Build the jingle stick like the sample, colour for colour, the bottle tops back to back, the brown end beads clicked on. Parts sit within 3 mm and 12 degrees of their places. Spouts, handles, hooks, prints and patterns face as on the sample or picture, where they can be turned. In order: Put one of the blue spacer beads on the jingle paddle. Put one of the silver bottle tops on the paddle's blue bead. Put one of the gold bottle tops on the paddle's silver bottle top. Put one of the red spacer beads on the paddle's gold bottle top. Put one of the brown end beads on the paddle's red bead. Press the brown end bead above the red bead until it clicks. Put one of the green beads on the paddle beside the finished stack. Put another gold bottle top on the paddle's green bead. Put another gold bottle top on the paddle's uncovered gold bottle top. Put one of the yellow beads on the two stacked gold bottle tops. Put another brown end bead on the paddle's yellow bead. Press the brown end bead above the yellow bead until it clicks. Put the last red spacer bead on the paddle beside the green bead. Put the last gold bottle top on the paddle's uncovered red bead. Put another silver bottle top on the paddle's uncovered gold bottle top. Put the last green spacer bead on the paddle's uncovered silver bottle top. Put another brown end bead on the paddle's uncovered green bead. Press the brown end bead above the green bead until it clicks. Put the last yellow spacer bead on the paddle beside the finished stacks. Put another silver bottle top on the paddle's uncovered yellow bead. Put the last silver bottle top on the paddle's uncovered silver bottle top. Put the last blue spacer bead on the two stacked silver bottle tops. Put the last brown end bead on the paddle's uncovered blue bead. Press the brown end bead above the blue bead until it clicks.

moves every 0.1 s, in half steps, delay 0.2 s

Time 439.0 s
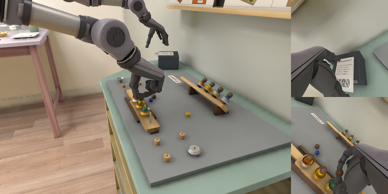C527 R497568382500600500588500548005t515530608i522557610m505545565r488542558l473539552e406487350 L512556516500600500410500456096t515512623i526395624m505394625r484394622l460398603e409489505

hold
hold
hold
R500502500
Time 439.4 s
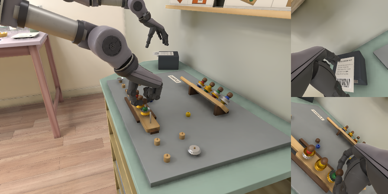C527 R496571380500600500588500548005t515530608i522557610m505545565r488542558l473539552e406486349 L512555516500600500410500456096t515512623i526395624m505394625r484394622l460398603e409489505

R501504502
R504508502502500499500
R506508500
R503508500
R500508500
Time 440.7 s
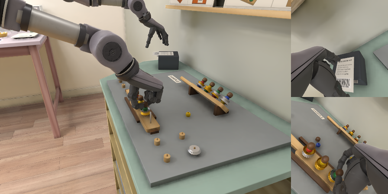C527 R497574380500600501588499548005t515530608i522557610m505545565r488542558l473539552e406488351 L512555516500600500410500456096t515512623i526395624m505394625r484394622l460398603e409489505

Rt500499500i500501500
Rt500499500i500501500
Rt500497500i500503500
Rt500494500i501509499m500499503r500499502l500499502
Ri501509500m500499505r500499505l500499504
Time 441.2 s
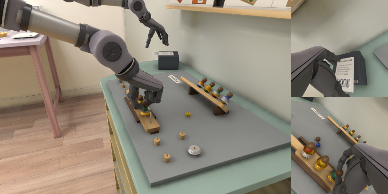C527 R497574379500600500588500548008t515529608i522559610m505545565r488542558l473539552e406488351 L512555516500600500410500456096t515512623i526395624m505394625r484394622l460398603e409489505

Rt500498500m500499507r500499506l500499505
R500500503t500501500m500500506r500499506l500499505
R491498511m500500504
R482498519m500500503
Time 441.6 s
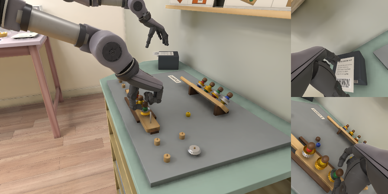C527 R497574379500600500588500548017t515523608i523568610m505543569r489541562l473538556e406488351 L512555516500600500410500456096t515512623i526395624m505394625r484394622l460398603e409489505

R475502511r500500501
R477506498
R483512493
R490514495
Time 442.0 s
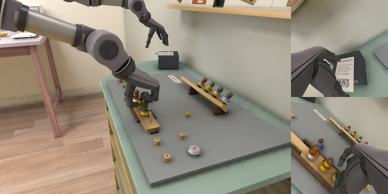C527 R494574382500600500588500548016t515525608i523568610m505543574r489540565l473537559e403488351 L512556516500600500410500456096t515512623i526395624m505394625r484394622l460398603e409489505

R492520497498500501500
R489526496
R485530495
R481534493m500501504
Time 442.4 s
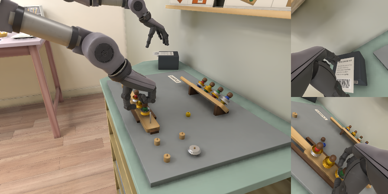C527 R492575381501600500588499548016t515525608i523568610m505543572r489540566l473537559e402488351 L512555516500600500410500456096t515512623i526395624m505394625r484394622l460398603e409489505

R478536493
R475536493m500501505
Rm500500506
Rm500500507
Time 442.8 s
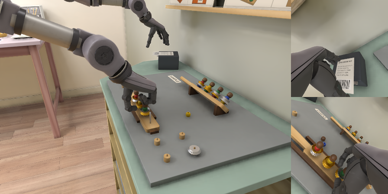C527 R493576381503600500587497549017t515525608i523568610m505545569r489540566l473537559e401489353 L513555516500600500410500456096t515512623i526395624m505394625r484394622l460398603e409489505

Rm500499508
Rm500499509
R478530493t500501500i500498500m500498509
R485512495t501502500i500497499m500498506
R493488498t501504499i500495498m500499502r500500497l500500498
